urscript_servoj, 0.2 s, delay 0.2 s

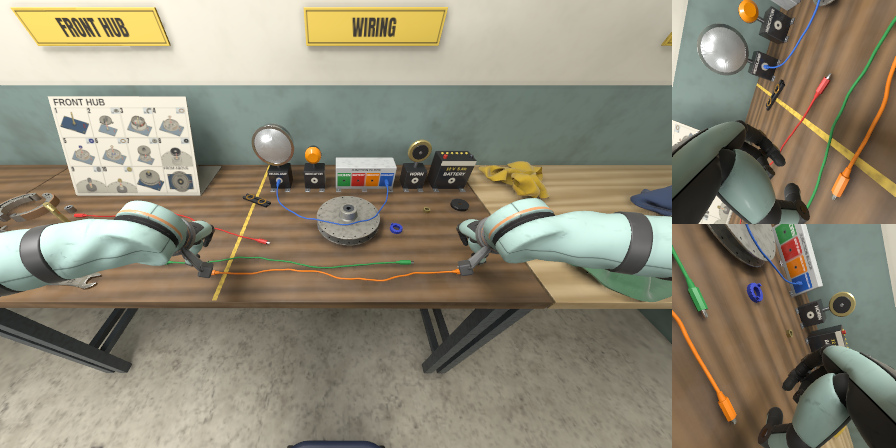R joints 90 85 -82 129 75 -89 87, 511 -296 78, 4 -37 -93, 99 11 0, 13, tips 14 22 91, 14 57 92, 6 36 63. L joints 72 82 -60 129 77 -98 86, 507 297 77, 4 37 -93, -99 11 0, 13, tips 14 -22 90, 15 -58 92, 6 -37 62. Torso joints 168. Base. Head 0 31. Camera 201 0 465, 71 0 -70, 0 -100 0
servoj([1.5762, 1.4775, -1.4245, 2.2432, 1.3058, -1.5614, 1.5267]) # right
rq_move(215) # right
set_thumb([0.014, 0.022, 0.091]) # right
set_index([0.014, 0.057, 0.092]) # right
set_middle([0.006, 0.036, 0.063]) # right
servoj([1.2548, 1.4381, -1.0417, 2.2516, 1.3372, -1.7125, 1.4946]) # left
rq_move(214) # left
set_thumb([0.014, -0.022, 0.090]) # left
set_index([0.015, -0.058, 0.092]) # left
set_middle([0.006, -0.037, 0.062]) # left
set_torso([0.168])
set_base([0.000, 0.000, 0.0000])
set_head([0.0014, 0.5483])

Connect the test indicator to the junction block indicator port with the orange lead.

servoj([1.5222, 1.4192, -1.4961, 2.2230, 1.2133, -1.6018, 1.6934]) # right
rq_move(214) # right
set_thumb([0.014, 0.022, 0.090]) # right
set_index([0.015, 0.057, 0.092]) # right
servoj([1.1927, 1.3740, -1.0977, 2.2275, 1.2534, -1.7747, 1.6490]) # left
set_thumb([0.014, -0.021, 0.090]) # left
set_index([0.014, -0.057, 0.091]) # left
set_middle([0.006, -0.036, 0.062]) # left
set_torso([0.169])
set_head([-0.0005, 0.5484])
